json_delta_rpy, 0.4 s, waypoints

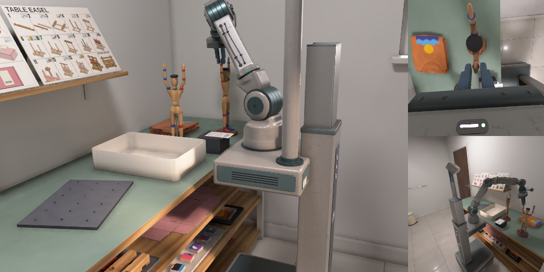R 415 -447 385, 0 -25 -97, -100 1 0, 17. Base. Camera -362 1367 564, 42 -86 -27, -90 -43 -3

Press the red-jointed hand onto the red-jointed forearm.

{"arm": {"position": {"x": 0.3, "y": -0.1, "z": 11.7}, "rotation": {"roll": 0.4, "pitch": 0.2, "yaw": 0.4}, "grip": 0.20}, "base": {"forward": 0.4, "left": 0.1, "turn_left": 0.0}}
